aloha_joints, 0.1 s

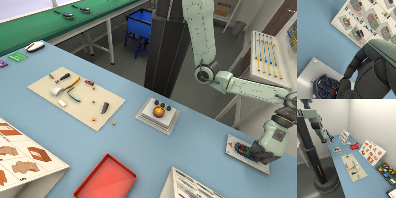R joints -51 26 83 -37 -100 69, 539 376 57, -1 -3 -100, 88 -47 0, 0, tips 23 44 129, 25 67 131, 8 53 77, -14 51 69. Torso joints 650. Base. Camera 766 -152 621, -64 6 -76, -4 99 11
[-0.887, 0.446, 1.449, -0.650, -1.737, 1.199, 0.00, 0.023, 0.044, 0.129, 0.025, 0.067, 0.131, 0.008, 0.053, 0.077, -0.014, 0.051, 0.069, 0.650, 0.000, 0.000, 0.000]

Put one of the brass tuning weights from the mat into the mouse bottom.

[-0.888, 0.434, 1.427, -0.640, -1.695, 1.224, 0.00, 0.024, 0.047, 0.127, 0.026, 0.063, 0.129, 0.008, 0.053, 0.078, -0.013, 0.050, 0.069, 0.650, 0.000, 0.000, 0.000]
